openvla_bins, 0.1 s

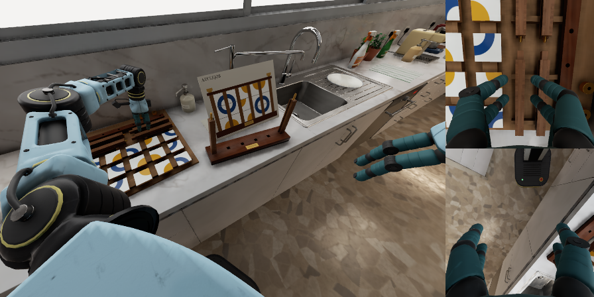R 306 59 245, 0 66 75, -85 -39 34, 112, tips 19 -66 131, 19 66 131, -19 66 131, -19 -66 131. L -379 -112 710, -19 73 65, -54 -63 55, 35, tips 19 25 131, 19 -26 131, -19 -26 131, -19 26 131. Base. Head 32 49. Camera 1467, 0 -66 -75

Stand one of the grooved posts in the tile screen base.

128 128 128 128 128 128 255 128 128 128 128 128 128 128 128 128 128 128 128 128 132 132 128 128 128 70 128 128 128 128 128 128 128 128 128 128 127 128 128 128 128 128 128
